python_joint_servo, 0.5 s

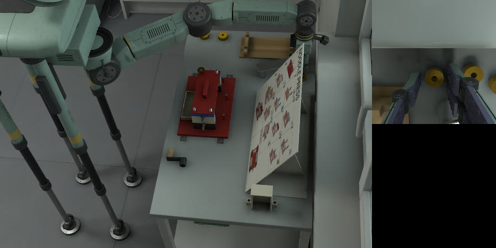R joints -35 99 108 35 71 87 3, 897 227 28, 0 1 -100, -1 -100 -1, 36. Torso joints 619. Base. Camera 840 -1179 1560, -17 57 -80, 98 15 -11
arm.servo_j([-0.612, 1.720, 1.880, 0.605, 1.239, 1.519, 0.046])
arm.gripper.move(0.036)
torso.move(0.619)
base.move(0.000, 0.000, 0.000)

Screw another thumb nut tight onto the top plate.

arm.servo_j([-0.598, 1.705, 1.882, 0.575, 1.239, 1.523, 0.061])
arm.gripper.move(0.015)
